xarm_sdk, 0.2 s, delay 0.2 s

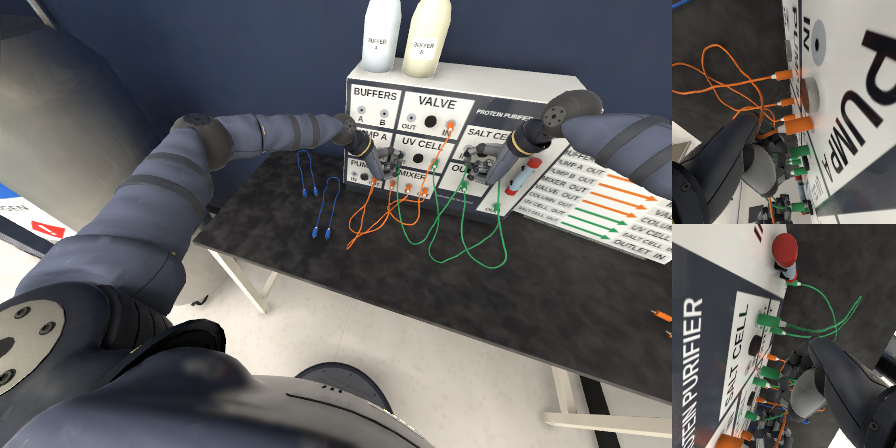R 698 -109 254, 40 78 -48, -6 -50 -86, 0, tips 17 37 106, 19 53 108, 7 45 62, -10 42 56, -22 42 51. L 712 39 206, 50 -87 -7, 16 1 99, 0, tips 14 -39 105, 19 -51 108, 7 -45 63, -10 -43 56, -22 -42 51. Base. Head 21 52. Camera 122 26 615, 58 22 -78, 36 -93 0
right.set_servo_cartesian([698.2, -108.6, 253.7, -119.0, -9.0, -22.4])
right.set_gripper_position(0)
right.move_thumb(17.4, 37.1, 106.0)
right.move_index(19.0, 52.7, 107.9)
right.move_middle(6.7, 45.1, 62.3)
right.move_ring(-9.7, 42.4, 56.0)
right.move_little(-21.9, 41.7, 51.3)
left.set_servo_cartesian([712.0, 38.9, 206.4, 94.3, 8.4, 30.5])
left.set_gripper_position(0)
left.move_thumb(14.0, -38.8, 105.3)
left.move_index(19.2, -51.0, 108.1)
left.move_middle(6.8, -44.9, 63.1)
left.move_ring(-10.1, -43.4, 56.3)
left.move_little(-21.8, -41.9, 51.0)
base.move(0.0, 0.0, 0.0)
head.move(20.9, 51.5)

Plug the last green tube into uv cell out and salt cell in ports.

right.set_servo_cartesian([697.5, -108.2, 254.2, -119.1, -9.0, -22.4])
right.move_thumb(18.4, 44.4, 102.2)
right.move_index(20.2, 44.6, 103.0)
right.move_middle(6.7, 44.3, 62.8)
right.move_ring(-9.8, 42.6, 55.7)
right.move_little(-21.3, 40.8, 52.0)
left.set_servo_cartesian([708.8, 38.8, 207.5, 94.4, 8.5, 30.0])
left.set_gripper_position(2)
left.move_thumb(17.8, -45.8, 102.1)
left.move_index(21.2, -42.5, 102.9)
left.move_middle(6.7, -44.9, 63.0)
left.move_ring(-10.3, -43.6, 56.0)
left.move_little(-21.4, -41.9, 50.9)
base.move(0.1, 0.0, 0.0)
